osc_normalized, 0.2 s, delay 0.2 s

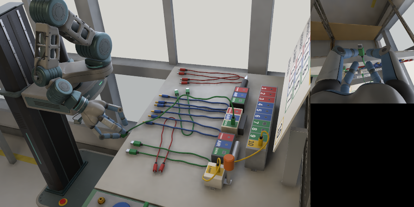R 393 -142 865, 63 25 -73, 38 73 58, 36, tips 0 -28 157, 28 0 157, 0 27 157, -28 0 158. Base. Camera 953 -899 1634, -37 72 -59, 92 38 -12

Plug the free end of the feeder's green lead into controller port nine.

[0.007, -0.016, -0.012, 0.110, -0.134, 0.130, 0.55, 0.000, 0.000, 0.000, 0.000, 0.000, 0.000, 0.000, 0.000, 0.000, 0.000, 0.000, 0.000, 0.000, 0.000, 0.000]
